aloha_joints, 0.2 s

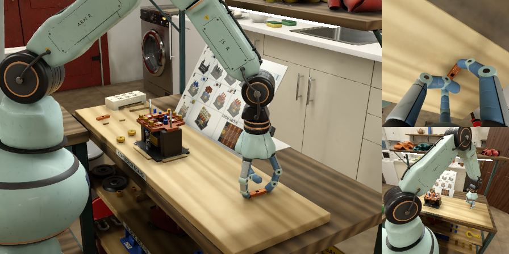R joints 37 39 99 8 36 50, 398 -315 40, 0 0 -100, -5 -100 0, 44, tips 0 19 113, 32 17 147, -31 16 148. Torso joints 283. Base. Camera -238 -1069 589, 48 79 -37, 86 -52 0
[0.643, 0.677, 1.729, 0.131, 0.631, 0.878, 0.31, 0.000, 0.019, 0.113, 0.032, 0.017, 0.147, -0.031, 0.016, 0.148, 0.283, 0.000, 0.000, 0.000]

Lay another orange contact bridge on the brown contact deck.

[0.644, 0.660, 1.732, 0.129, 0.645, 0.880, 0.21, 0.000, 0.019, 0.113, 0.028, 0.017, 0.147, -0.028, 0.015, 0.147, 0.283, 0.000, 0.000, 0.000]
